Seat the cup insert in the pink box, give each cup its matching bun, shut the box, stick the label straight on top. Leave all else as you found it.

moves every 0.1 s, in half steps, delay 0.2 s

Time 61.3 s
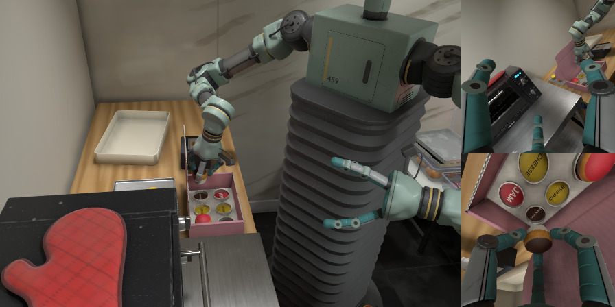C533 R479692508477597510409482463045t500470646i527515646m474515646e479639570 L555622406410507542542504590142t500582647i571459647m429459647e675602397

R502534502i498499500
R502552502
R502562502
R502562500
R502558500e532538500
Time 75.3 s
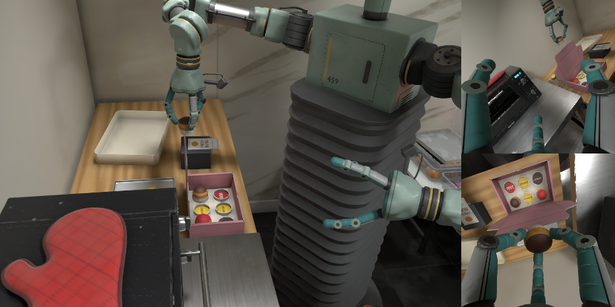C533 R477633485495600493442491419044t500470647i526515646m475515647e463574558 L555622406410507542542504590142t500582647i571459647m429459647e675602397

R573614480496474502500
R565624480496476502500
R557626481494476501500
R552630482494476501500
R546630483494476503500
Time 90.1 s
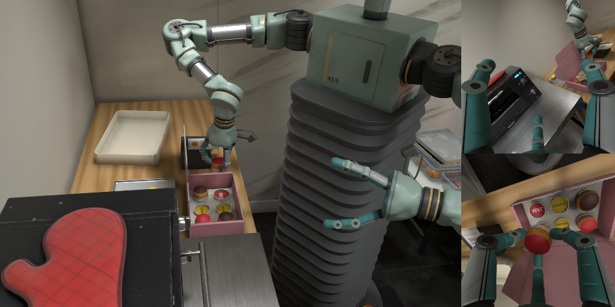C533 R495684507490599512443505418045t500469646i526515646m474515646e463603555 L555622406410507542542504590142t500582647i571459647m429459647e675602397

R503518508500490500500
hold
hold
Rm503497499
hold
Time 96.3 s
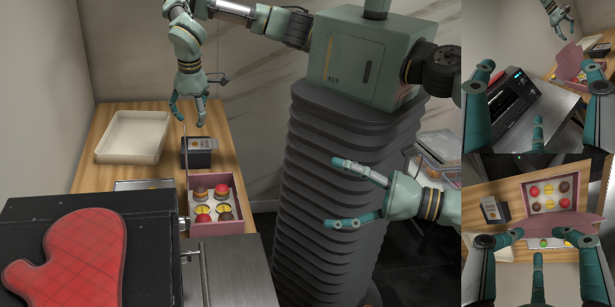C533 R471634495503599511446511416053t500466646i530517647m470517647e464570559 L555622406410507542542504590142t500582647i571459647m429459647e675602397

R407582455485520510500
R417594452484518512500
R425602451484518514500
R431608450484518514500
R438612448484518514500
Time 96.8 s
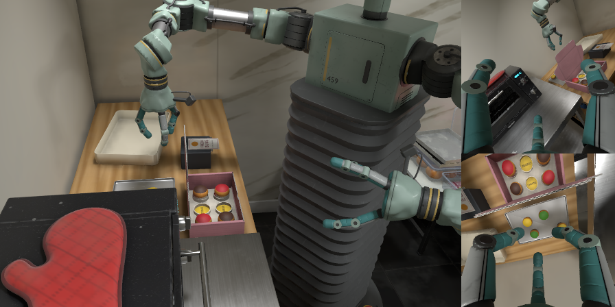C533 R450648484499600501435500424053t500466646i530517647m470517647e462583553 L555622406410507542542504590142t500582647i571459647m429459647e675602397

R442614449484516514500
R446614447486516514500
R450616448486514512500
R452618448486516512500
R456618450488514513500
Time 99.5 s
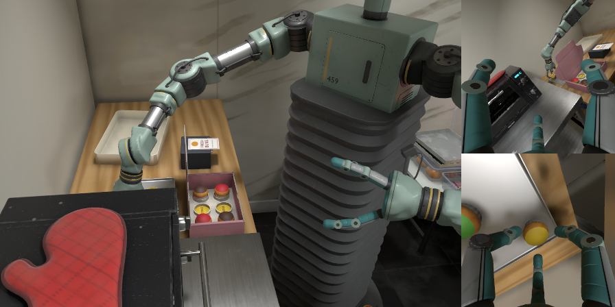C533 R426705461479597485422474443062t500461646i534520647m466519647e471619526 L555622406410507542542504590142t500582647i571459647m429459647e675602397

R502512502
R502512502
R502512502
R502508502
R502504504
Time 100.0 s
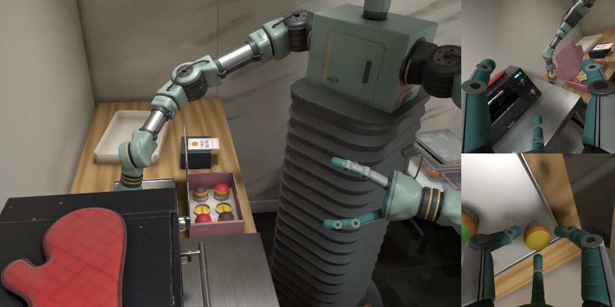C533 R426708461479597485422474443062t500461646i534520647m466519647e472621525 L555622406410507542542504590142t500582647i571459647m429459647e675602397

hold
hold
hold
hold
hold
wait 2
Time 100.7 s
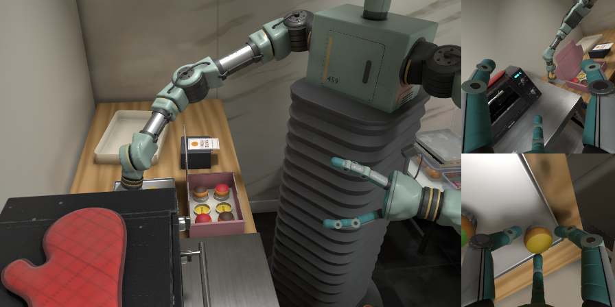C533 R426710461479597485422474443062t500461646i534520647m466519647e473622525 L555622406410507542542504590142t500582647i571459647m429459647e675602398

Rt500505500i496497500m505497500
hold
Ri496497500
Rt500505500i496498500m505497500
Ri496498500m505497500
Rt500504500i496498500m505497500
Rt500499500i496498500m501500500
Rt500503499i496498499m504498498
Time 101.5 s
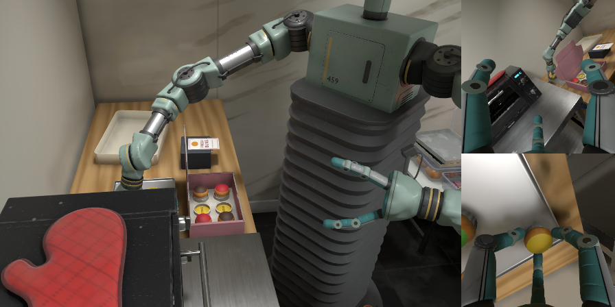C533 R426710461479597485422474443047t500468647i528516647m473515647e473622525 L555622406410507542542504590142t500582647i571459647m429459647e675602397

Rm505497498
hold
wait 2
R504496502
hold
R502484502
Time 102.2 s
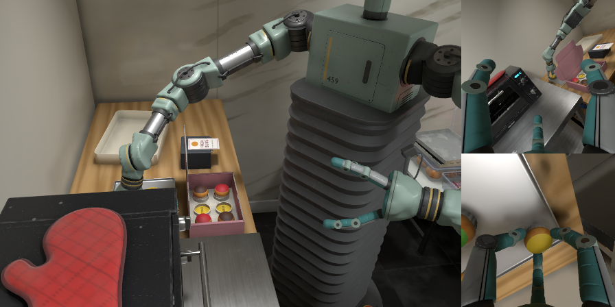C533 R426710461479597485422474443046t500469646i527515647m474515647e473622525 L555622406410507542542504590142t500582647i571459647m429459647e675602397

R502460504
R503428504
R511400509498502498500e469438541
R520382515e466426548
R530372520497502496500e467420557
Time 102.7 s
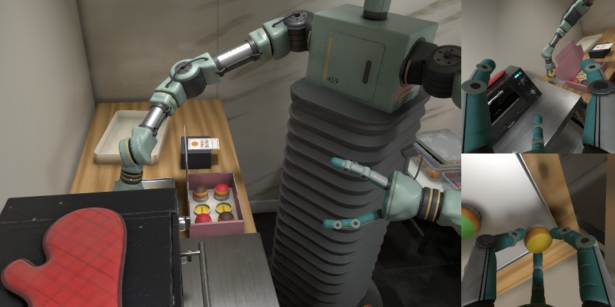C533 R427701461479597485422474443045t500469646i527515647m474514647e469616529 L555622406410507542542504590142t500582647i571459647m429459647e675602398

R540368523
R545366526497500494500
R549368526497500494500
R551368526495500493500
R555370525
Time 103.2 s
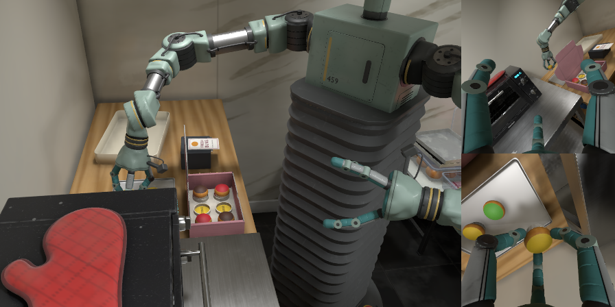C533 R434674466481597482421475444045t500469646i527515647m474514647e463600543 L555622406410507542542504590142t500582647i571459647m429459647e675602398

R559372525497502496500i497497499
R563374526497502496500
R570378524495502493500
R578382525495502493500
R586390524497504496500
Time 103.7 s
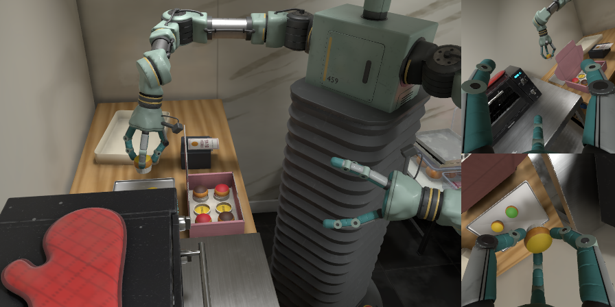C533 R447648470484596479420475446045t500469646i527514647m475514647e462585553 L555622406410507542543504590142t500582647i571459647m429459647e675602397

R598402524498506496500i496499498m503498499
R610422521498508496500
R616450522498512498500
R614488522500516498500
R604530524502520500500
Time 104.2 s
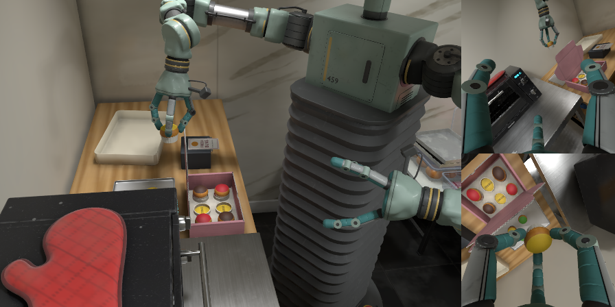C533 R467629475486596477417476451045t500469646i527515646m474514647e463573558 L555622406410507542543504590142t500582647i571459647m429459647e675602397

R585572528504524500500
R563602530506526503500
R542622533506528503500
R524630533506528503500
R512632534506526503500
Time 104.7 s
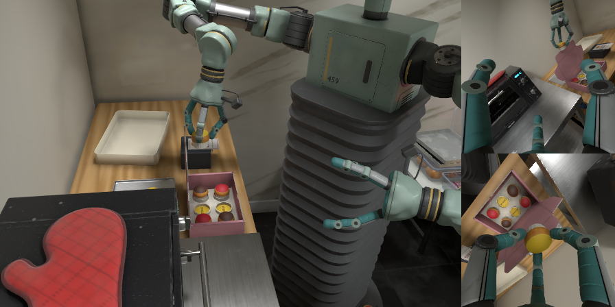C533 R484644480481597483410476464045t500469646i527515646m474514647e463575552 L555622406410507542542504590142t500582647i571459647m429459647e675602397

R504634535506524503500
R498634534506524503500
R492632533506524503500
R488628531506522503500
R489616529506520503500
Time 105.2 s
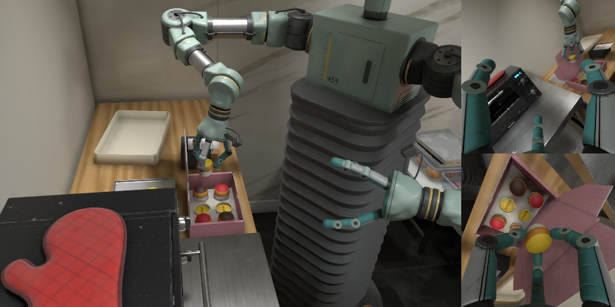C533 R484672486476597491405475480045t500469646i527515646m474514647e462591547 L555622406410507542542504590142t500582647i571459647m429459647e675602397

R491594525506514503500
R494564517502510502500
R497534510
hold
hold
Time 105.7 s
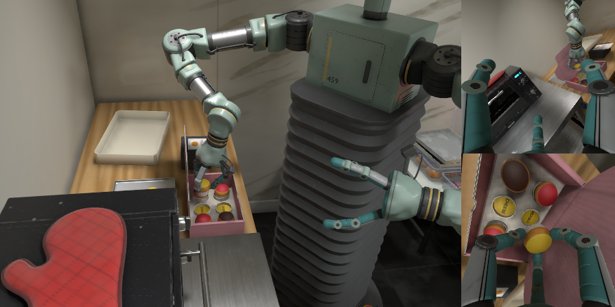C533 R482691491474597497404474490044t500469646i527515646m474514647e463604546 L555622406410507542542504590142t500582647i571459647m429459647e675602397

R500498502500500500500
hold
R500500502
R502514502
R502534502
R502554504
R500564504
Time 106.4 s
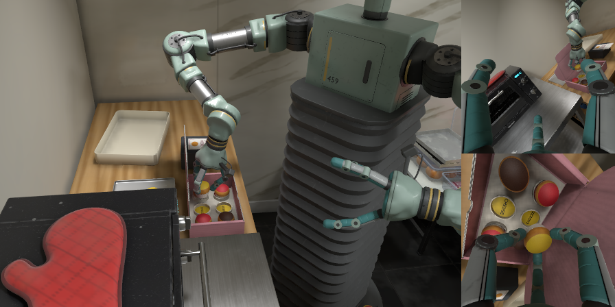C533 R482692491474597497404474490044t500469646i527515646m474514647e464605546 L555622406410507542542504590142t500582647i571459647m429459647e675602397

R500564504
R500558502e510534487
R502548502t500503499i498499500
R502536502
R502520502
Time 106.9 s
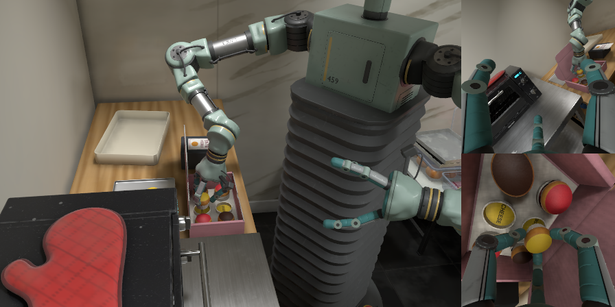C533 R482705491474597497404474490044t500469646i527515646m474514647e466614544 L555622406410507542542504590142t500582647i571459647m429459647e675602397

hold
hold
hold
R500498502
hold
Rt500501500i498499500m502499500
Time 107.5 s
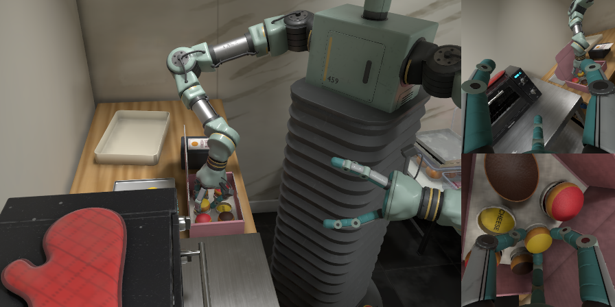C533 R482709491474597497404474490045t500469646i527515646m474514647e466615544 L555622406410507542542504590142t500582647i571459647m429459647e675602397

Rt500501500i499500500m501500500
Rt500499500i501501500m499501500
Rt500497500i503501500m498501500
Rt500496500i504502500m496502500
Rt500496500
Rt500498500m496502500
Rt500499500i501501500m497502500
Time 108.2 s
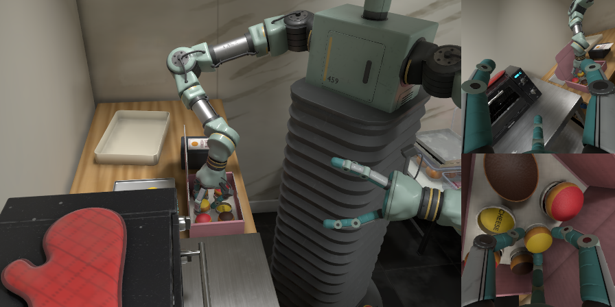C533 R482709491474597497404474490052t500465646i531517647m471516647e466615544 L555622406410507542542504590142t500582647i571459647m429459647e675602397

R502488502
R502466502t500499501i500501500
R502442502
R500420502t500499500
R502412504
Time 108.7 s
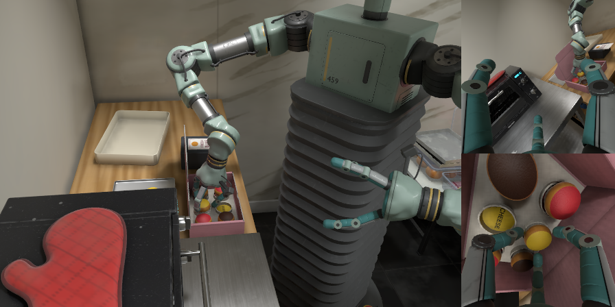C533 R482705491474597497404474490057t500464647i531518647m468518647e465613545 L555622406410507542542504590142t500582647i571459647m429459647e675602397

R503414508502498498500
R508414519505496495500
R512402532507492489500
R513386542510488487500
R512372550512486485500
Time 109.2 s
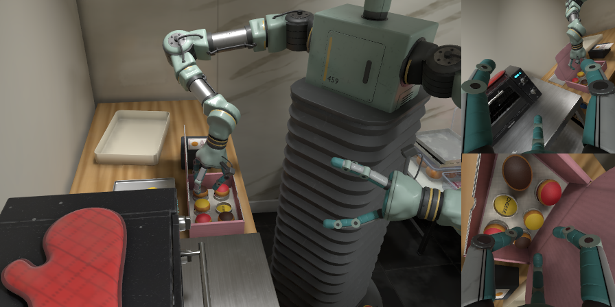C533 R483687493477597498404477487057t500463646i531518647m468518647e463601549 L555622406410507542542504590142t500582647i571459647m429459647e675602397

R510366556514486484500
R505364557514486484500
R495364556514486482500
R483364554512486483500
R466368552512488483500
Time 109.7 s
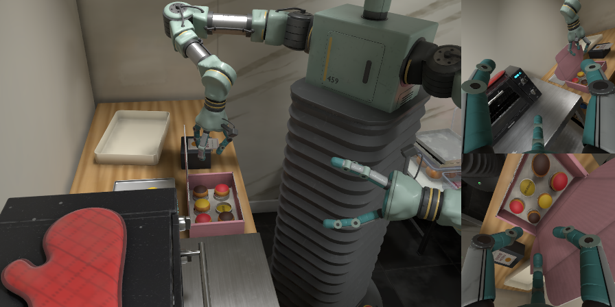C533 R485660504487599505404489476057t500463646i531518647m468518647e463582562 L555622406410507542542504590142t500582647i571459647m429459647e675602397

R444376550512488485500
R418396543512490485500
R393422534509492489500
R377458522505494493500
R368500510502498498500
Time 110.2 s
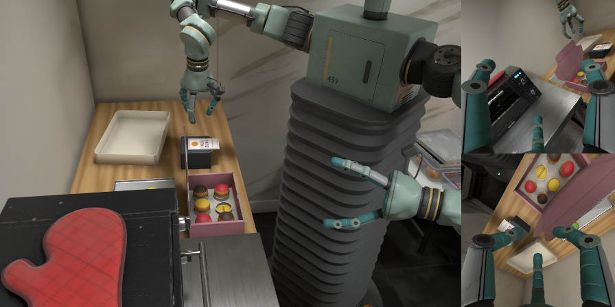C533 R472637513498599512405501468057t500463646i531518647m468518647e467571576 L555622406410507542542504590142t500582647i571459647m429459647e675602397

R375540499498502504500
R392578491495506507500
R413604484493508509500
R436622480493508511500
R456632479490510513500
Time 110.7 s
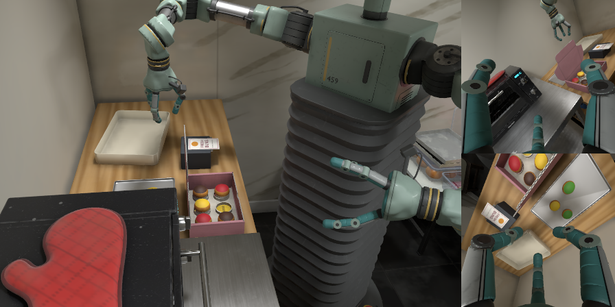C533 R448645513497599511405501469057t500463646i531518647m468518647e465578575 L555622406410507542542504590142t500582647i571459647m429459647e675602397

R473638477490510515500
R485642476488510515500
R493644475488508513500
R497644477489508511500
R503642478491508511500
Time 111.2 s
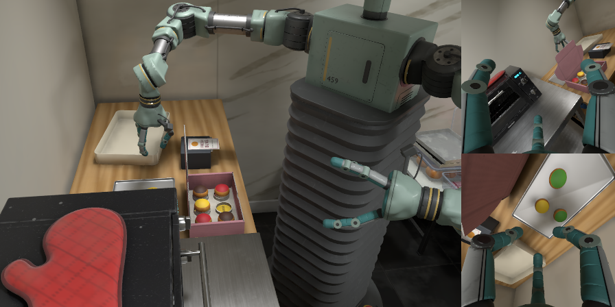C533 R440673508490599505403491476057t500463646i531518647m468518647e464592570 L555622406410507542542504590142t500582647i571459647m429459647e675602397

R504628484493506509500
R507604489
R505572495496502503500
R504540498
hold
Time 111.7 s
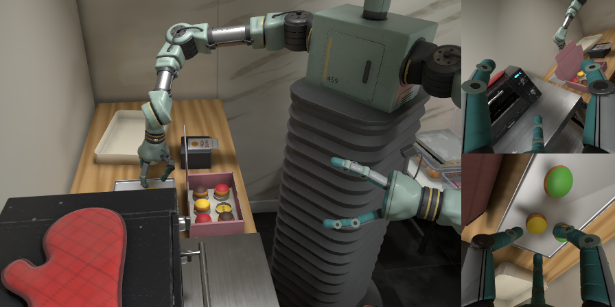C533 R440699505485599502403485480057t500463646i531518647m468518647e464605563 L555622406410507542542504590142t500582647i571459647m429459647e675602397

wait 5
R500496500
hold
hold
hold
Rt500498500i502501500m498502500
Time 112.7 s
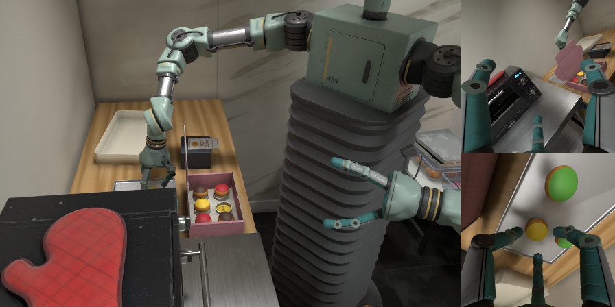C533 R440701504484599501403485481057t500463646i531518647m468518647e464606563 L555622406410507542542504590142t500582647i571459647m429459647e675602397

R502502500e498500486
R502508500t500498500
R500512502
R500512502
R500512502
R502512500
R502512502
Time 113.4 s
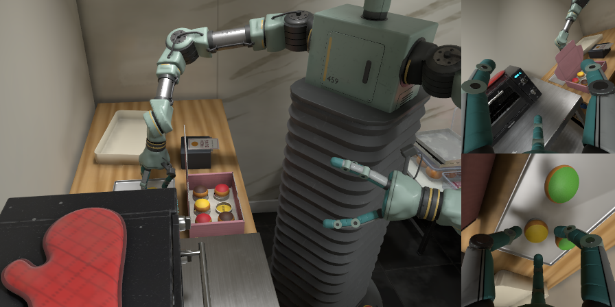C533 R440703504484599501403485481061t500461646i533519647m466520647e464607562 L555622406410507542542504590142t500582647i571459647m429459647e675602397

R502512502
R502512502
R502512500
R502514500
R502512500
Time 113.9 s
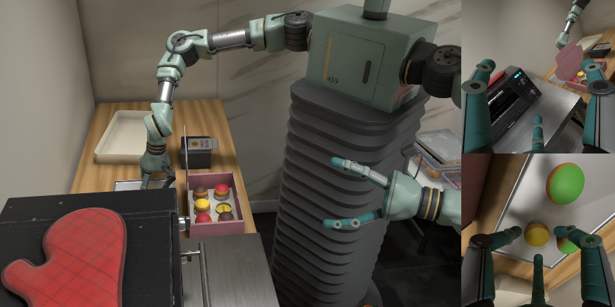C533 R440706504484599501403485481061t500461646i533519647m466520647e464609561 L555622406410507542542504590142t500582647i571459647m429459647e675602397

R500512502
R500512502
hold
R502504502
R502500502
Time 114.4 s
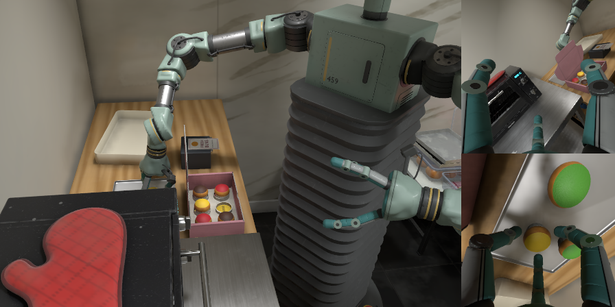C533 R440709504484599501403485481061t500461646i533519647m466520647e465610560 L555622406410507542542504590142t500582647i571459647m429459647e675602397

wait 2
Ri499500500m501499500
Rt500505500i496497500m505497500
hold
Ri496497500m505497500
Rt500505500i495498500m505497500
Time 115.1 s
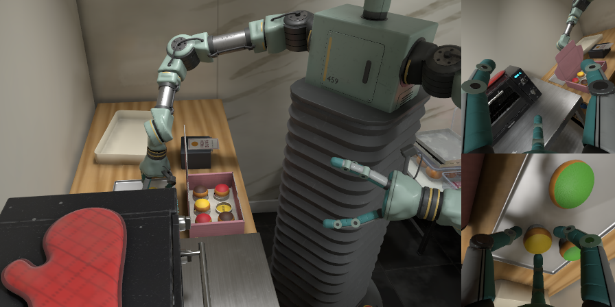C533 R440710504484599501403485481055t500465646i531517647m470518647e465611560 L555622406410507542542504590142t500582647i571459647m429459647e675602397

Ri495498500m505497500
Rt500504500i495498500m505497500
Rt500501500i499499499m502498499
Rt500503499i496497498m505497498
hold
hold
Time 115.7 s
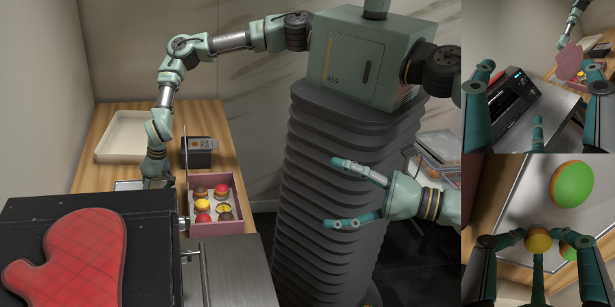C533 R440710504484599501403485481047t500468647i527516647m473515647e465611560 L555622406410507542542504590142t500582647i571459647m429459647e675602397

Ri496498499
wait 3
R502480500
R502454500
R500420498
R500394496
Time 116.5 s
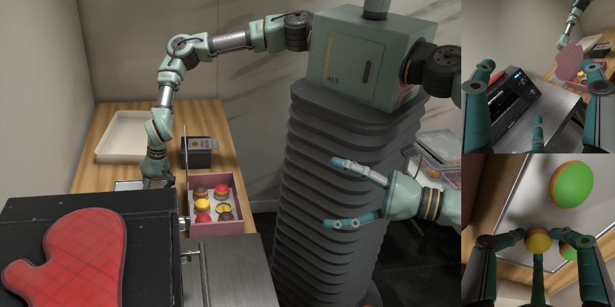C533 R440707504484599501403485481045t500468646i526515646m474515647e464609560 L555622406410507542542504590142t500582647i571459647m429459647e675602397

R503374490498500498500
R506362487497498496500
R508358485497498496500e496426520
R510356483497498496500i496499499
R516356482497496496500
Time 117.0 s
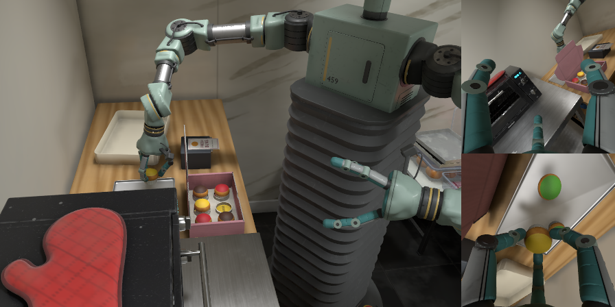C533 R440683502486599499403486480045t500469646i526515646m474515647e463597566 L555622406410507542542504590142t500582647i571459647m429459647e675602397

R520358482497496496500
R528358483497494496500
R534360484497492496500
R542362483497490496500i497498499
R552366484498488496500
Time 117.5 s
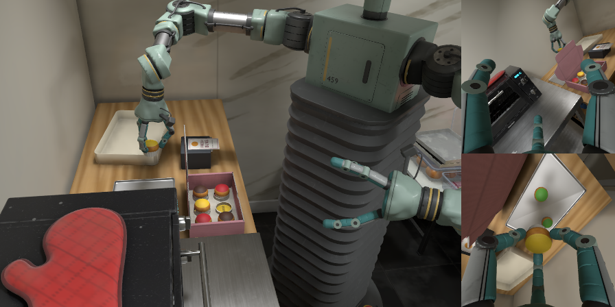C533 R445653498489599496403488477044t500469646i526515646m474515647e464583569 L555622406410507542542504590142t500582647i571459647m429459647e675602397

R566374486498484498500
R582384486500478498500
R594408487500472498500m503498499
R604440490502466500500
R605486494502462502500
